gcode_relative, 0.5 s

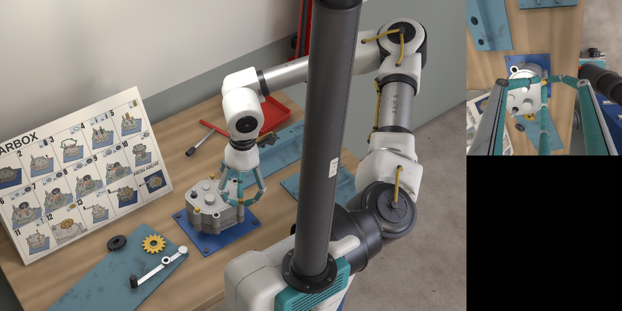R 396 -146 120, 0 0 -100, -86 51 0, 15, tips 0 -14 199, 12 7 200, -12 7 199. Base. Camera -408 406 1342, 56 -37 -74, -54 -84 1

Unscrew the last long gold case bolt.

G91 G1 X0.2 Y-1.3 Z0.0 A0.0 B0.1 C-51.9 S0.0
M100 (thumb) 0.0 5.2 -0.7
M100 (index) -6.3 -3.4 -0.9
M100 (middle) 6.3 -3.5 -1.7
